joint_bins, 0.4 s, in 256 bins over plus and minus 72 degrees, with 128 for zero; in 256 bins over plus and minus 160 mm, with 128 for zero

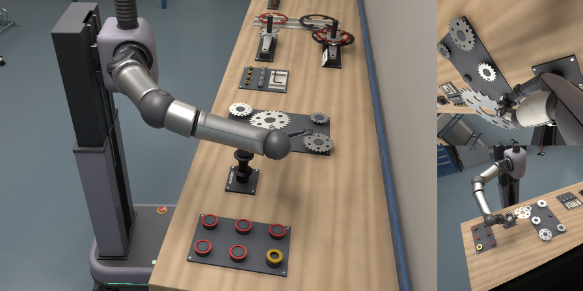R joints 116 68 47 67 -18 -89 75, 484 -293 173, -1 100 6, 0 6 -100, 0, tips 12 34 104, 18 42 104, 7 43 104, -8 36 47. Torso joints 776. Base. Camera 342 -1313 916, -1 79 -62, 100 1 0

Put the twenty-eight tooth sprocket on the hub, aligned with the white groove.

140 160 125 142 112 127 133 2 128 128 128 128 128 128 128 128 128 128 128 128 128 128 128 128
